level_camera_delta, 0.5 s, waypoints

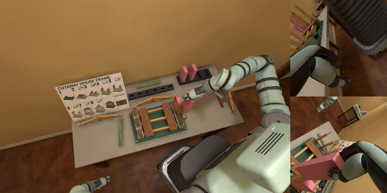R 212 761 343, -5 98 19, -97 0 -25, 20, tips 14 24 105, 18 57 106, 3 56 106. L -259 1110 -47, 0 100 0, -83 0 -56, 31, tips 13 -17 105, 18 -61 106, 4 -61 105. Base. Camera 1175, -2 91 42, 100 2 0

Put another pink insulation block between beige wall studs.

R501650499502494503486t500515495i500494499m500494499 L500500500500500500501t500500500i501500500m500499500 B500500500
